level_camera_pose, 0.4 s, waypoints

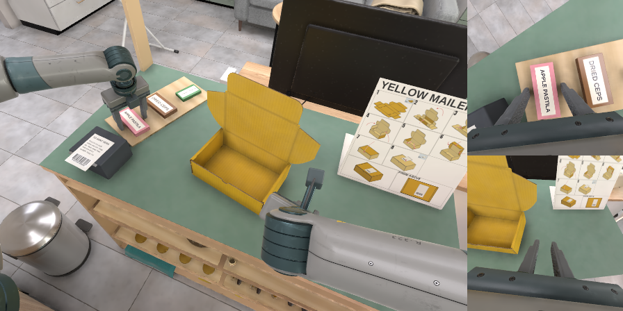R 180 536 260, 36 77 53, 83 0 -56, 30. L -321 666 653, -17 97 18, 74 0 68, 77. Base. Camera 1490, 3 79 61, 100 -4 0
R545634315536577553583500444030 L420667413483597518574500568077 B500500500

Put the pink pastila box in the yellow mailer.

L420666413484597518574500568043
